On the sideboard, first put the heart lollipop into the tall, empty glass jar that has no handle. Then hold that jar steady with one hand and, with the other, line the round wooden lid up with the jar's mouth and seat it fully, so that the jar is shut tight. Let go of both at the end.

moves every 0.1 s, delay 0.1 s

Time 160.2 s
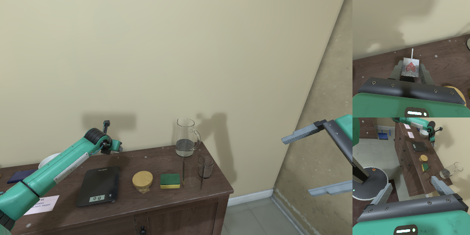C526 R567559323431567527498461592110e643585246 L428631431510575565596509474045e378604318

L542470481494518503500
L542470481495518504500
L544473482495518504500e504486515
L546478482494517503500e510493517
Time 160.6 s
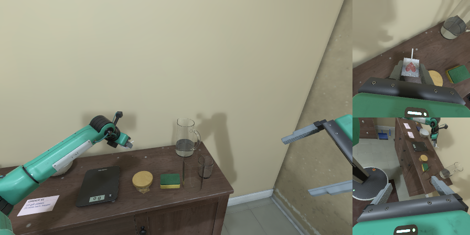C526 R567559323431567527498461592110e643585247 L447617422523581553584512447045e379595325

L548484483494517503500e516499519
L549488484494517504500e521504520
L551493485494517504500
L553496485494517504500
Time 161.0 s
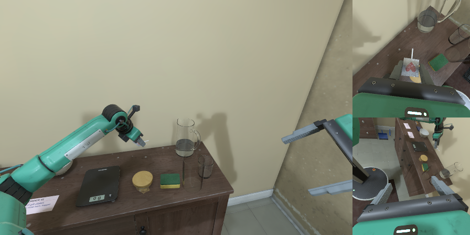C526 R567559323431567527498461592110e642585247 L468611414530587539567511426045e391598335

L553498485495517503500
L552498485495517503500
L552497485494517504500
L552497485494517504500
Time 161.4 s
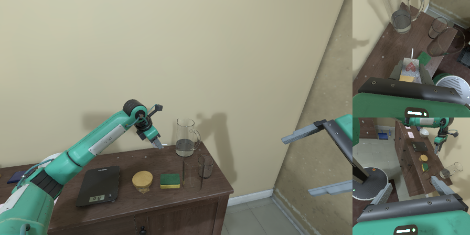C526 R567559323431567527498461592110e642585246 L487609408533591526548508413045e407601346

L552497485495517504500e539503518
L551497485495517503500e538500516
L546497486495515503500e528490515
L538497489496513503500e519484513
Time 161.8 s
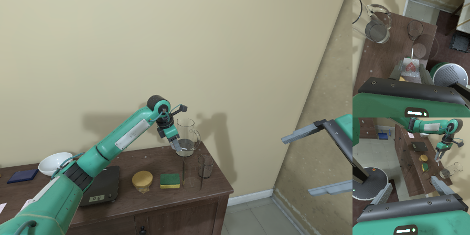C526 R567559323431567527498461592110e642585246 L510607400532594509522502402045e425600354

L528498492497509502500e510485509
L518500495498506501500e501487505
L509501498e495492502
hold
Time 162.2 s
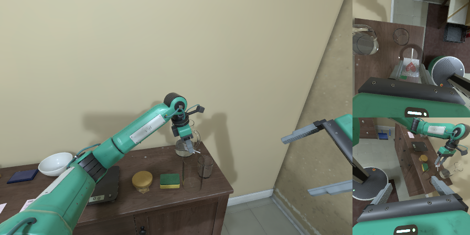C526 R567559323431567527498461592110e642585247 L518606398530595503512500401045e430595357

hold
hold
hold
L503504501500500502500
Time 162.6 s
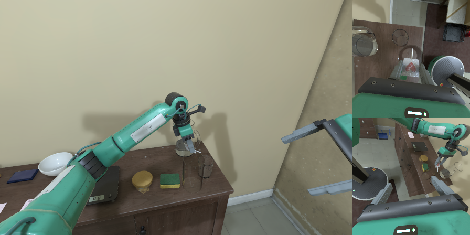C526 R567559323431567527498461592110e642585247 L518606398530595503512500401045e430594357

L504508501500500504500
L507514501499500508500e502493503
L508519501499500510500e504488505
L509525501499500512500e506488505
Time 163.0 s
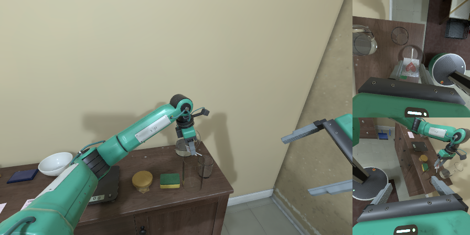C526 R567559323431567527498461592110e642585247 L521611398521598503512500401045e434592359

L508529501499500512500e507489505
L507533501499500510500e505496502
L505536502499500506500
L503537501499500503500
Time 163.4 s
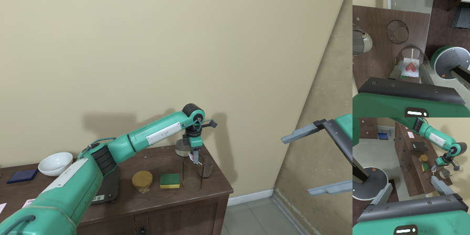C526 R567559323431567527498461592110e642585247 L523625398506600501512500401045e439591360

L502535501
L502530500
L502523500
L501515501
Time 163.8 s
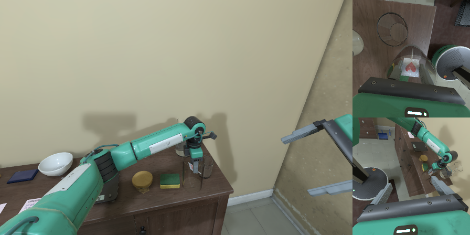C526 R567559323431567527498461592110e642585246 L523638398506600501512500401045e439596358

L501509501500500500510
L501505501500500500507
hold
hold
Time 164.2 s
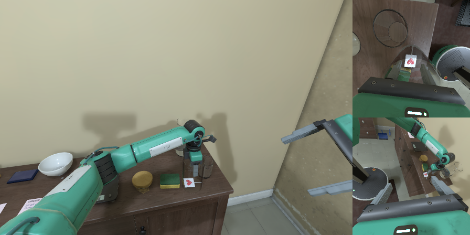C526 R567559323431567527498461592110e642585246 L523639398506600501512500401052e439596358

hold
hold
R499501505500502501500 L501495500
R495500512499504502500 L501487500
R489499521499508504500 L502476500500500499500
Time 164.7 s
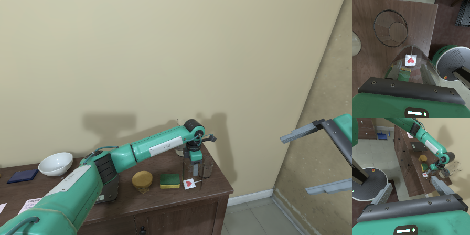C526 R565559326431566529503462592110e641584248 L523635398506600501512500401052e439595358

R484499529498511505500 L501467500501500497500
R480501535498514507500 L498461499501501493500
R478505537498516507500 L493461499501501491500
R479514534498517508500 L484471499501501491500
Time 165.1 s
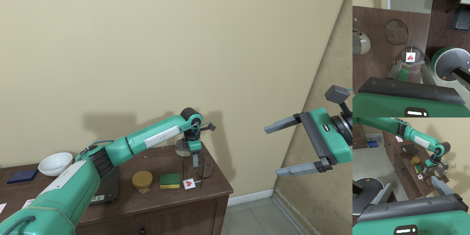C526 R557559339432561540522465591110e636585255 L521620398515599502511501401052e434590359

R481523531498518508500 L475484498501501491500
R483533527498518508500 L464499498500501492500
R483539524498517508500 L456509498500502494500
R484542522498517508500 L452515499500502495500
